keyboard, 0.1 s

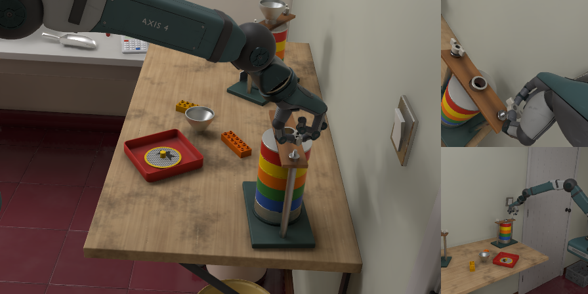R 171 573 880, 0 100 0, 96 0 30, 5, tips 18 33 106, 18 60 108, 7 45 63. Base. Camera 815, 3 55 83, 100 -5 0

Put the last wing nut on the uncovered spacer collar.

> x5 thumb -1 0 1
